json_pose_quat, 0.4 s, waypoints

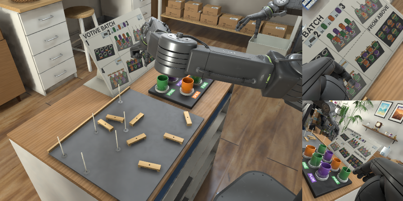R 520 -256 187, -3 44 -90, 59 73 34, 81, tips 13 -10 103, 18 89 104, 3 90 105, -11 90 102, -24 88 86. L 626 304 156, 0 0 -100, -100 -10 0, 21, tips 13 -16 105, 12 -63 106, 5 -36 62, -8 -34 55, -18 -33 50. Base. Camera -129 807 662, 63 -46 -62, -59 -81 1
{"right": {"position": [0.520, -0.256, 0.187], "rotation": [0.085, -0.299, -0.927, -0.211], "gripper": 0.081, "thumb": [0.013, -0.010, 0.103], "index": [0.018, 0.089, 0.104], "middle": [0.003, 0.090, 0.105], "ring": [-0.011, 0.090, 0.102], "little": [-0.024, 0.088, 0.086]}, "left": {"position": [0.626, 0.304, 0.156], "rotation": [0.002, 0.741, -0.671, 0.001], "gripper": 0.021, "thumb": [0.013, -0.016, 0.105], "index": [0.012, -0.063, 0.106], "middle": [0.005, -0.036, 0.062], "ring": [-0.008, -0.034, 0.055], "little": [-0.018, -0.033, 0.050]}, "base": [0.000, 0.000, 0.000]}

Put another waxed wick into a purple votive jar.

{"right": {"rotation": [0.085, -0.299, -0.927, -0.210]}, "left": {"position": [0.608, 0.435, 0.125], "rotation": [0.002, 0.742, -0.671, 0.000], "gripper": 0.020}}
